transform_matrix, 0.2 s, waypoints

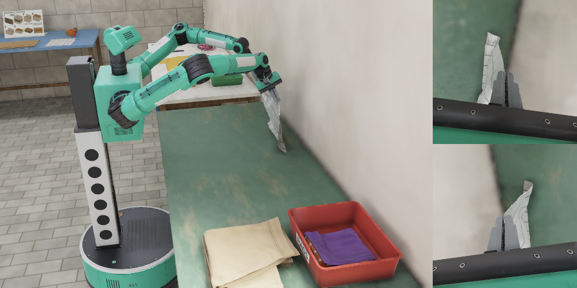R 766 -173 282, 45 0 -89, -89 -1 -45, 2. L 767 185 266, 44 -12 -89, 90 1 44, 2. Base. Camera 222 -1931 968, 13 89 -45, 99 -16 -3
right matrix: 0.007 -0.894 0.448 0.766 -1.000 -0.010 -0.005 -0.173 0.009 -0.448 -0.894 0.282; gripper: 0.002
left matrix: 0.046 0.896 0.441 0.767 0.992 0.010 -0.125 0.185 -0.116 0.443 -0.889 0.266; gripper: 0.002
base: 0.000 0.000 0.000

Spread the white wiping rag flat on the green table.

right matrix: 0.011 -0.890 0.455 0.739 -1.000 -0.014 -0.003 -0.174 0.009 -0.455 -0.890 0.259; gripper: 0.000
left matrix: 0.048 0.891 0.452 0.740 0.992 0.010 -0.125 0.185 -0.116 0.454 -0.883 0.244; gripper: 0.000
